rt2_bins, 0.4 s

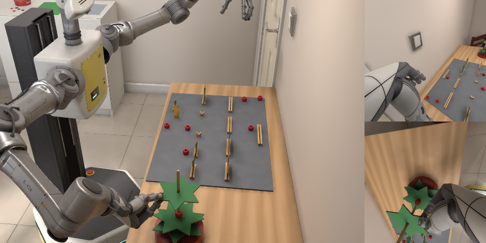R 541 -620 163, 57 82 -8, -4 -6 -100, 0, tips 18 45 134, 18 58 135, 7 48 68, -11 47 60. L 639 330 350, -22 -37 -90, -86 52 0, 104, tips 9 10 133, 25 -112 135, 6 -113 135, -11 -113 131. Base. Camera 749 -1334 893, -16 82 -55, 98 19 -1

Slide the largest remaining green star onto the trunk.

0 128 128 86 128 128 128 255 128 128 128 128 128 128 128 128 128 128 128 128 128 128 128 128 128 128 0 128 128 128 128 128 128 128 128 128 128 128 128 128 128 128
